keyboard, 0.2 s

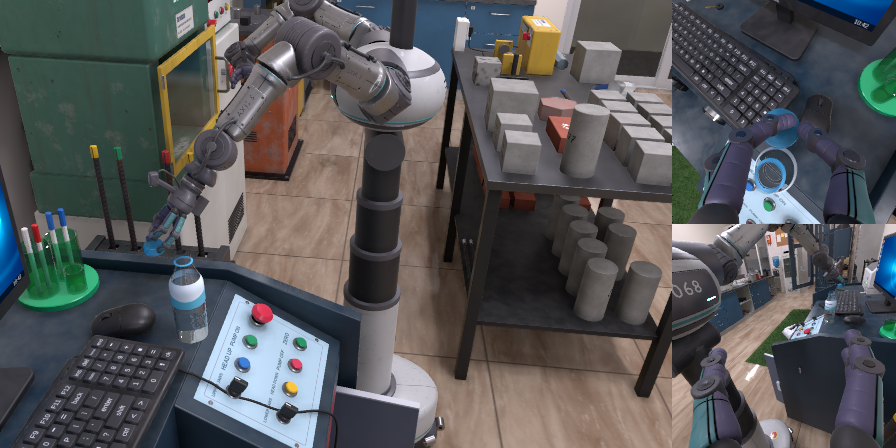R -184 445 1442, 31 7 -95, -95 5 -30, 83, tips 0 -50 96, 8 49 97, -8 49 97. L -268 515 823, -54 73 -42, -50 13 86, 13, tips 0 15 96, 8 3 93, -8 -20 97. Camera 1573, 2 50 87, 100 -4 0

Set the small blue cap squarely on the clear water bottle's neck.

L> d7 s6 x13
